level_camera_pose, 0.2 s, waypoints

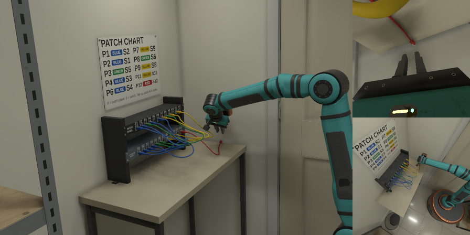R 202 514 1814, 21 77 61, -86 -15 49, 20. Camera 599, -1 23 97, 100 6 0
R550628704521577561414485549020

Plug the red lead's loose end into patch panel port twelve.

R553640713519571568416476549020
